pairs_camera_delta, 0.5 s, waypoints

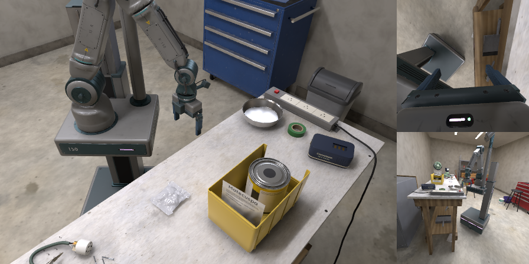R -42 -30 1110, -1 74 67, 70 49 -53, 110. Camera 1589, 1 -74 -67

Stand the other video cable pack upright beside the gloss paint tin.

position x=-1 y=+96 z=+87
